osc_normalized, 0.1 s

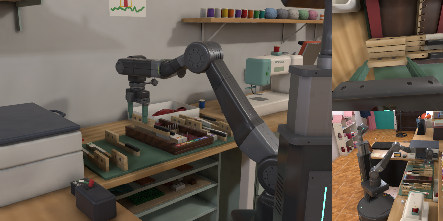R 511 468 93, 0 0 -100, -75 -66 0, 89. Base. Camera -905 351 469, 97 0 -24, 0 -100 0

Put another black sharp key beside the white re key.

[0.000, -0.001, -0.013, 0.000, 0.000, 0.000, -0.38, 0.000, 0.000, 0.000]
